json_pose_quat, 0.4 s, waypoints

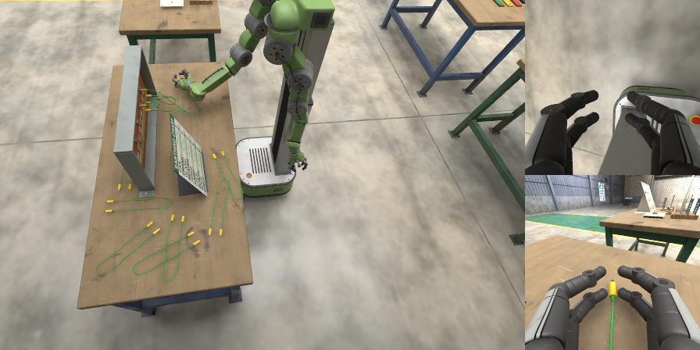R 549 -238 882, 46 -83 -31, -87 -49 0, 15, tips 18 -16 145, 18 15 145, -18 15 145, -18 -15 145. L -147 275 571, -27 11 -96, 96 1 -27, 40, tips 18 28 147, 18 -28 147, -18 -28 147, -18 28 147. Base. Camera 344 1157 2112, -14 -48 -87, -99 14 8
{"right": {"position": [0.549, -0.238, 0.882], "rotation": [0.298, 0.699, -0.411, 0.504], "gripper": 0.015, "thumb": [0.018, -0.016, 0.145], "index": [0.018, 0.015, 0.145], "middle": [-0.018, 0.015, 0.145], "ring": [-0.018, -0.015, 0.145]}, "left": {"position": [-0.147, 0.275, 0.571], "rotation": [0.137, -0.703, -0.696, 0.058], "gripper": 0.040, "thumb": [0.018, 0.028, 0.147], "index": [0.018, -0.028, 0.147], "middle": [-0.018, -0.028, 0.147], "ring": [-0.018, 0.028, 0.147]}, "base": [0.000, 0.000, 0.000]}

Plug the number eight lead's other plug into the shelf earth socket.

{"right": {"position": [0.550, -0.238, 0.867], "rotation": [0.296, 0.700, -0.411, 0.504], "gripper": 0.021, "thumb": [0.018, -0.019, 0.146], "index": [0.018, 0.019, 0.146], "middle": [-0.018, 0.018, 0.147], "ring": [-0.018, -0.019, 0.146]}, "left": {"index": [0.018, -0.028, 0.146], "middle": [-0.018, -0.028, 0.146], "ring": [-0.018, 0.028, 0.146]}}
